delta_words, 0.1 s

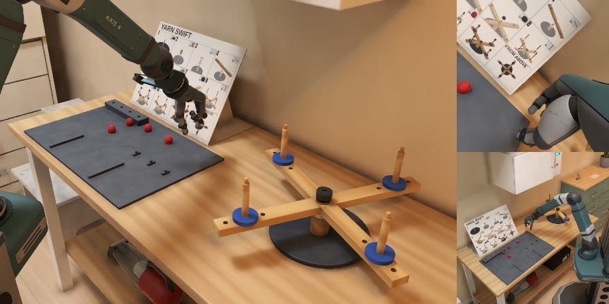R -90 544 1091, 0 100 0, 68 0 73, 16, tips 15 25 124, 15 69 125, 6 44 74. Base. Camera 655, 1 49 87, 100 -1 0

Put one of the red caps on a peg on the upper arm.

R left 33 down 12 away 42 ccw 5t500500500i499501500m500500500 B500500500
